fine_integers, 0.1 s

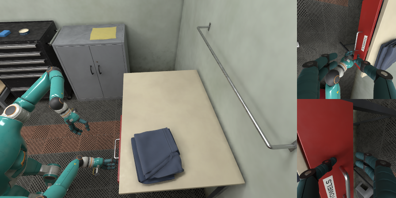R 668 62 696, 85 13 -50, -50 -5 -86, 46, tips 0 -33 145, 12 30 147, -12 30 146. L 481 194 897, 44 -18 -88, 90 9 43, 45, tips 0 32 145, 12 -30 147, -12 -30 147. Base. Camera 900 -360 1802, -1 67 -74, 100 2 0
66841,6170,69625,-16545,14626,-8100,4572,0,-3271,14518,1151,3017,14687,-1152,3005,14645,48144,19357,89662,18449,19340,2493,4457,0,3154,14540,1151,-3008,14697,-1151,-3017,14657,0,0,0

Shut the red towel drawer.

68239,6296,69624,-16554,14621,-8074,4867,0,-3561,14628,1152,3030,14691,-1151,3017,14647,48153,19359,89662,18449,19339,2489,4414,0,3189,14562,1152,-3022,14699,-1151,-3091,14657,-15,-3,-1
